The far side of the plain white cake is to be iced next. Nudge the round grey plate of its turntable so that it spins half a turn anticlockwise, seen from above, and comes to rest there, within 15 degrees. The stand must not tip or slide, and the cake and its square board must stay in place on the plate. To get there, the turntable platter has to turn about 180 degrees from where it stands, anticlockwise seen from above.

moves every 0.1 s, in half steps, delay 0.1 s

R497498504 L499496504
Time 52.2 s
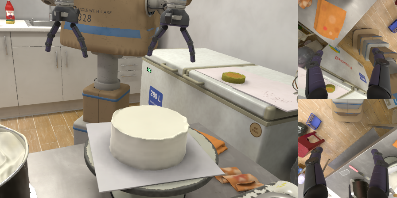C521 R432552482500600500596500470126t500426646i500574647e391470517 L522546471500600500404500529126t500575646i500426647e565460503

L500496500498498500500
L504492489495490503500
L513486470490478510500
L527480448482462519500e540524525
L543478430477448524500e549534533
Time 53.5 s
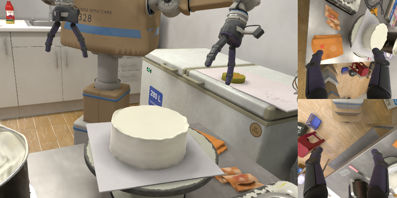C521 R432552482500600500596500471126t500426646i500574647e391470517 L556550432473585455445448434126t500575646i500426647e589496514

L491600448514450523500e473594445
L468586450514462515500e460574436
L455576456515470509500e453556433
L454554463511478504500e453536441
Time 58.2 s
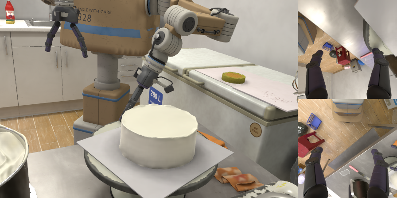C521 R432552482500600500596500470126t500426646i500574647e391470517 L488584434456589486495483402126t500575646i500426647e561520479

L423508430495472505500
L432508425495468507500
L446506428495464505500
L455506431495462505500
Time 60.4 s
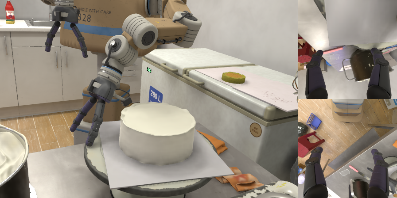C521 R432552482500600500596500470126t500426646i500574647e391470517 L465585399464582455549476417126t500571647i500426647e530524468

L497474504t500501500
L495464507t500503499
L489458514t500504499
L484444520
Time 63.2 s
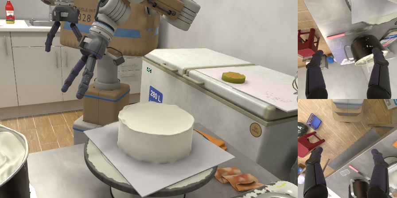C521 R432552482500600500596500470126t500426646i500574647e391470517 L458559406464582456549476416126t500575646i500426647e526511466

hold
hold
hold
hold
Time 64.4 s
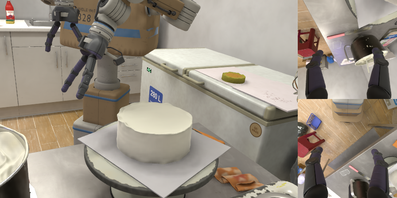C521 R432552482500600500596500470126t500426646i500574647e391470517 L458559406464582456549476416126t500575646i500426647e526511466

hold
hold
hold
hold
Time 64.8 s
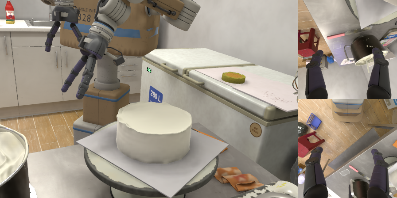C521 R432552482500600500596500470126t500426646i500574647e391470517 L458559406464582456549476416126t500575646i500426647e526511466

hold
hold
hold
hold
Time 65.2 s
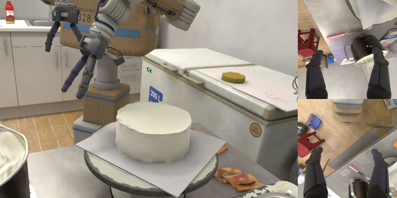C521 R432552482500600500596500470126t500426646i500574647e391470517 L458559406464582456549476416126t500575646i500426647e526511466

hold
hold
hold
hold
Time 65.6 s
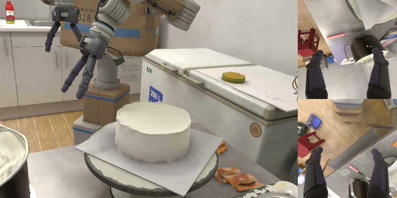C521 R432552482500600500596500470126t500426646i500574647e391470517 L458559406464582456549476416126t500575646i500426647e526511466

hold
hold
hold
hold
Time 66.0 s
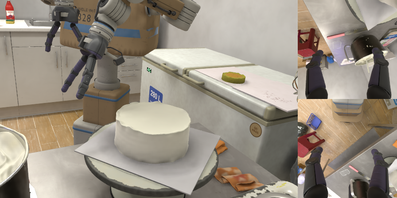C521 R432552482500600500596500470126t500426646i500574647e391470517 L458559406464582456549476416126t500575646i500426647e526511466

hold
hold
hold
hold
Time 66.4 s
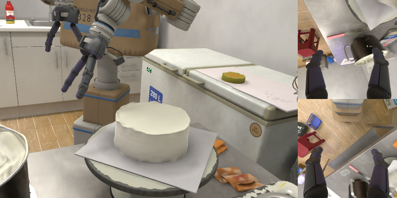C521 R432552482500600500596500470126t500426646i500574647e391470517 L458559406464582456549476416126t500575646i500426647e526511466

hold
hold
hold
hold
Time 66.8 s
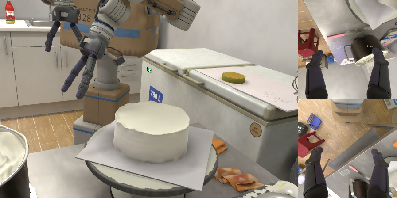C521 R432552482500600500596500470126t500426646i500574647e391470517 L458559406464582456549476416126t500575646i500426647e526511466

hold
hold
hold
hold
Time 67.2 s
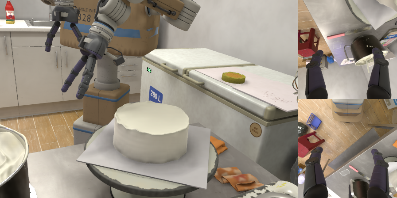C521 R432552482500600500596500470126t500426646i500574647e391470517 L458559406464582456549476416126t500575646i500426647e526511466

hold
hold
hold
hold
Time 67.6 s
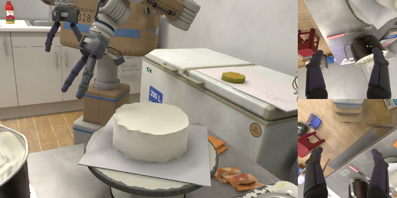C521 R432552482500600500596500470126t500426646i500574647e391470517 L458559406464582456549476416126t500575646i500426647e526511466

hold
hold
hold
hold
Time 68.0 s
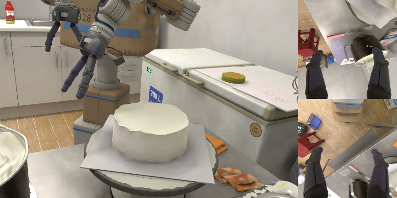C521 R432552482500600500596500470126t500426646i500574647e391470517 L458559406464582456549476416126t500575646i500426647e526511466

hold
hold
hold
hold
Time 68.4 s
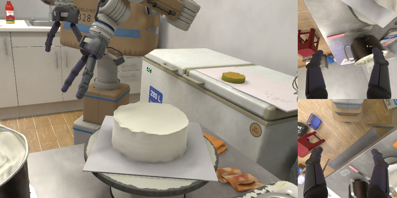C521 R432552482500600500596500470126t500426646i500574647e391470517 L458559406464582456549476416126t500575646i500426647e526511466

hold
hold
hold
hold
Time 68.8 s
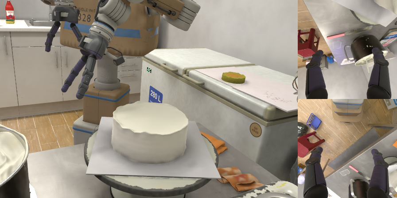C521 R432552482500600500596500470126t500426646i500574647e391470517 L458559406464582456549476416126t500575646i500426647e526511466

hold
hold
hold
hold
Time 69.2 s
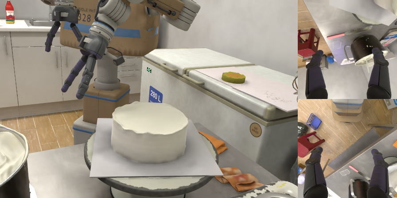C521 R432552482500600500596500470126t500426646i500574647e391470517 L458559406464582456549476416126t500575646i500426647e526511466

hold
hold
hold
hold
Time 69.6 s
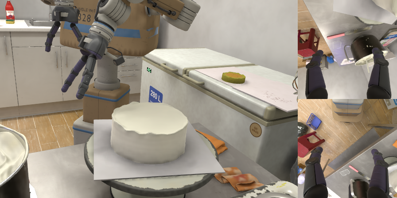C521 R432552482500600500596500470126t500426646i500574647e391470517 L458559406464582456549476416126t500575646i500426647e526511466

hold
hold
hold
hold
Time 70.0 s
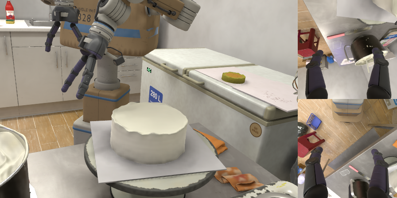C521 R432552482500600500596500470126t500426646i500574647e391470517 L458559406464582456549476416126t500575646i500426647e526511466

hold
hold
hold
hold
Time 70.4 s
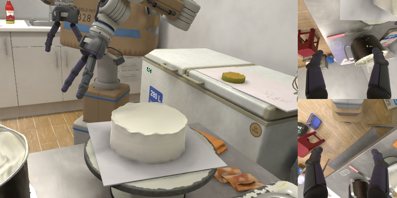C521 R432552482500600500596500470126t500426646i500574647e391470517 L458559406464582456549476416126t500575646i500426647e526511466

hold
hold
hold
hold
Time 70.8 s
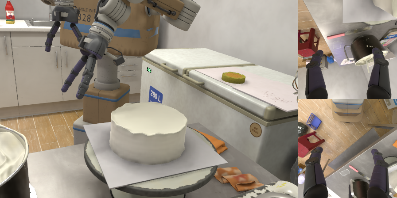C521 R432552482500600500596500470126t500426646i500574647e391470517 L458559406464582456549476416126t500575646i500426647e526511466

hold
hold
hold
hold
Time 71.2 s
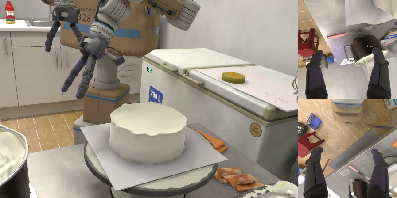C521 R432552482500600500596500470126t500426646i500574647e391470517 L458559406464582456549476416126t500575646i500426647e526511466

hold
hold
hold
hold
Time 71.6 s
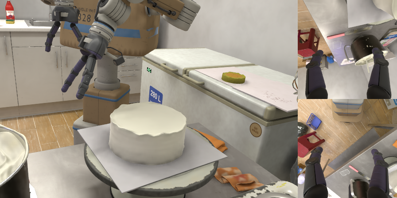C521 R432552482500600500596500470126t500426646i500574647e391470517 L458559406464582456549476416126t500575646i500426647e526511466

hold
hold
hold
hold
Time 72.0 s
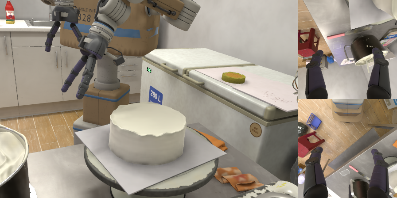C521 R432552482500600500596500470126t500426646i500574647e391470517 L458559406464582456549476416126t500575646i500426647e526511466

hold
hold
hold
hold
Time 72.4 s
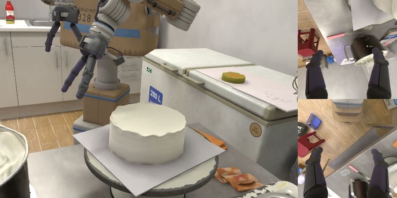C521 R432552482500600500596500470126t500426646i500574647e391470517 L458559406464582456549476416126t500575646i500426647e526511466

hold
hold
hold
hold
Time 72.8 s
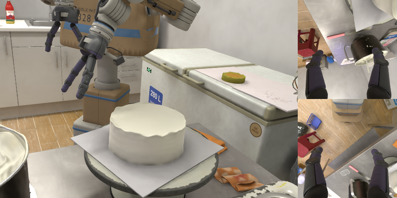C521 R432552482500600500596500470126t500426646i500574647e391470517 L458559406464582456549476416126t500575646i500426647e526511466

hold
hold
hold
hold
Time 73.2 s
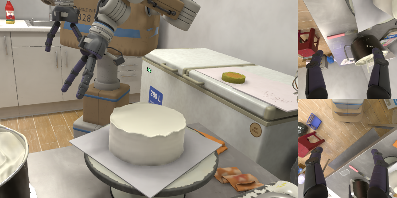C521 R432552482500600500596500470126t500426646i500574647e391470517 L458559406464582456549476416126t500575646i500426647e526511466

hold
hold
hold
hold
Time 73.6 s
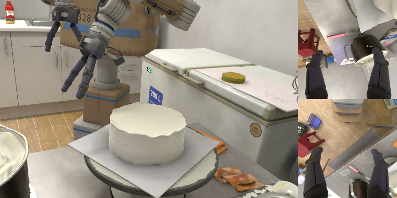C521 R432552482500600500596500470126t500426646i500574647e391470517 L458559406464582456549476416126t500575646i500426647e526511466

hold
hold
hold
hold
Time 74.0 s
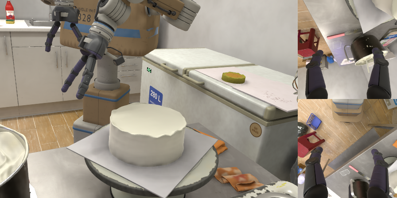C521 R432552482500600500596500470126t500426646i500574647e391470517 L458559406464582456549476416126t500575646i500426647e526511466

hold
hold
hold
hold
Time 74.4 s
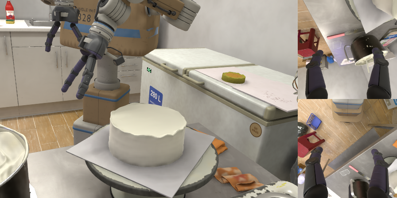C521 R432552482500600500596500470126t500426646i500574647e391470517 L458559406464582456549476416126t500575646i500426647e526511466

hold
hold
hold
hold
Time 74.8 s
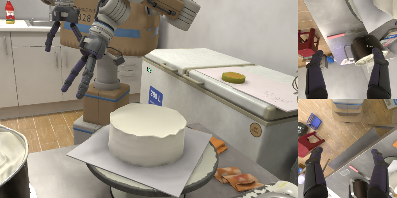C521 R432552482500600500596500470126t500426646i500574647e391470517 L458559406464582456549476416126t500575646i500426647e526511466

hold
hold
hold
hold
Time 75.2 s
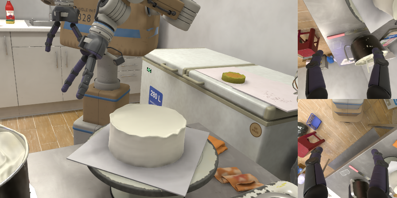C521 R432552482500600500596500470126t500426646i500574647e391470517 L458559406464582456549476416126t500575646i500426647e526511466

hold
hold
hold
hold
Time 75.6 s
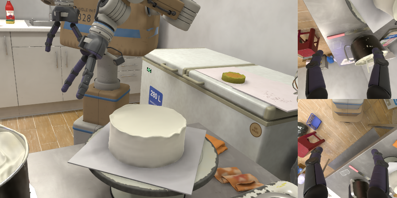C521 R432552482500600500596500470126t500426646i500574647e391470517 L458559406464582456549476416126t500575646i500426647e526511466

hold
hold
hold
hold
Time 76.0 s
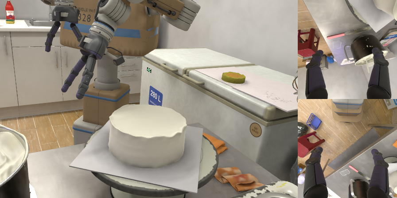C521 R432552482500600500596500470126t500426646i500574647e391470517 L458559406464582456549476416126t500575646i500426647e526511466

hold
hold
hold
L498504498501494504500
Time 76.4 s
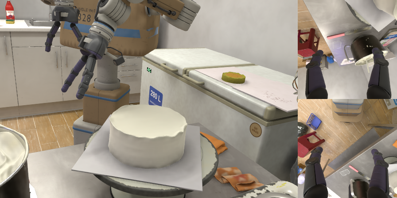C521 R432552482500600500596500470126t500426646i500574647e391470517 L458559406464582456549476416126t500575646i500426647e526511466

L498512489503488509500
L499520482503480515500
L498524475503474519500
L498530475502472521500
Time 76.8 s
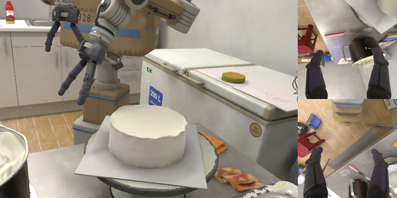C521 R432552482500600500596500470126t500426646i500574647e391470517 L458561404463581455556480419126t500575646i500426647e526513466

L498532475504472523500
L498530475504472523500
L496530475502472521500
L496530479502474521500
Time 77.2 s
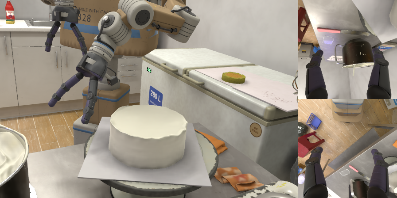C521 R432552482500600500596500470126t500426646i500574647e391470517 L458568397461577449573493432126t500575646i500426647e527520467

L497530481503474519500
L498522487502480514500
L499516494502488511500
L498512500501494506500
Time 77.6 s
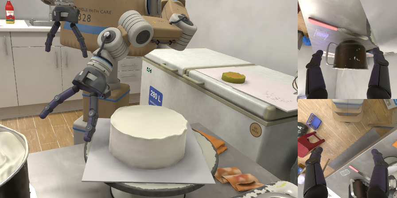C521 R432552482500600500596500470126t500426646i500574647e391470517 L457576391461572443586507449126t500575646i500426647e526527468

L497516504
L499514504498500500500
L499510504
L501510504t500499500
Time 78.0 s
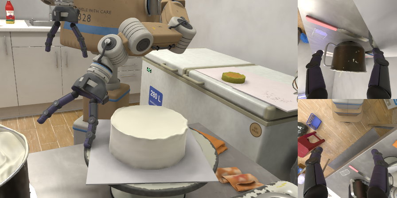C521 R432551482500600500596500470126t500426646i500574647e391470517 L457579391460571442587509451126t500575646i500426647e526529469

L501508504
Lt500498500
hold
L503506507t500497501
L501502516506500503500
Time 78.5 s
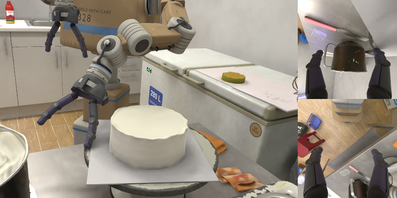C521 R432552482500600500596500470126t500426646i500574647e391470517 L457579390461571441587508451126t500576645i500426647e526529469

L499500528506502503500t500497501
L499500542506504503500t500497501
L500500559507504505500
L507498574509504506500
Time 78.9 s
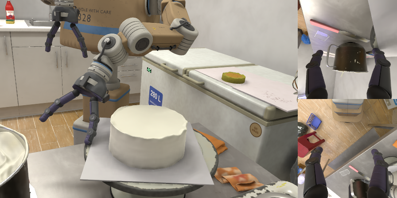C521 R432552482500600500596500470126t500426646i500574647e391470517 L456579395460572443586509450126t500575646i500426647e529530470

L515500586510506504500t500498501
L527500590510506504500
L538500586510506504500
L549500582510506504500
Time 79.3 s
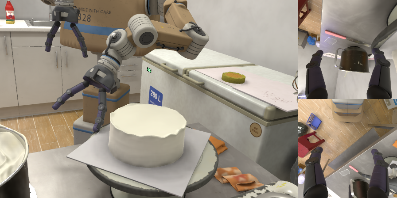C521 R432552482500600500596500470126t500426646i500574647e391470517 L460578412457573447585513448126t500574646i500426647e539534473

L558502577t500499501
L567502569508504501500
L575502560
L581502547508502501500
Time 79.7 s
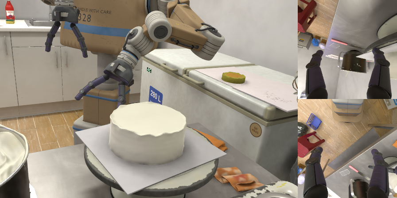C521 R432552482500600500596500470126t500426646i500574647e391470517 L472578428455574450583515447126t500575646i500426647e554534479

L583502535508500501500
L587502525508500501500t500497501
L589502514
L589504501506498501500
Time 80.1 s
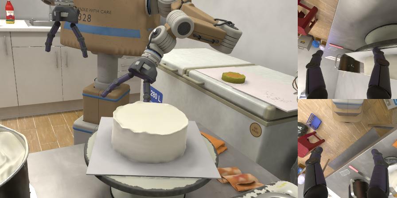C521 R432552482500600500596500470126t500426646i500574647e391470517 L490577435455576452583516447126t500576646i500426647e570529489

L591504490
L585504476504496501500
L583504466t500497501
L577504455502494500500
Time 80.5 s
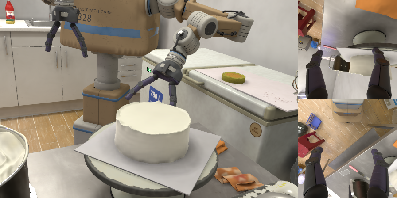C521 R432552482500600500596500470126t500426646i500574647e391470517 L509577432457576452584516448126t500575646i500426647e582521500

L568506447502492500500
L552506446500492500500
L542506448
L532506455500494502500t500499500
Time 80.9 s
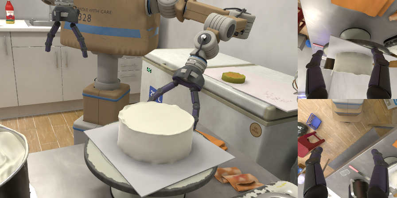C521 R432552482500600500596500470126t500426646i500574647e391470517 L523578420459576450586514451126t500573647i500426647e583519501

L523506463t500501500
L515506474502496500500
L509506483502496500500
Lt500502499
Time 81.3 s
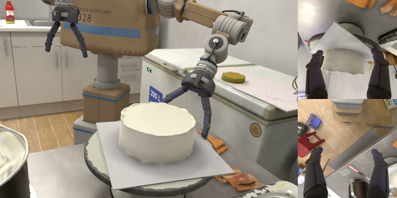C521 R432552482500600500596500470126t500426646i500574647e391470517 L528578411460575448587513453126t500572647i500426647e580522497

hold
Lt500503499
L501504504t500503499
hold
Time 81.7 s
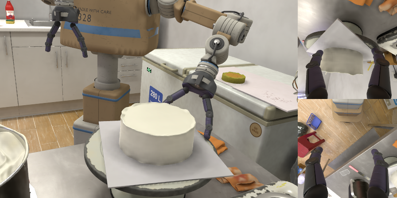C521 R432552482500600500596500470126t500426646i500574647e391470517 L529578410461575447588513453126t500574646i500426647e579522497

hold
hold
L497498506
L497496504
L495494503
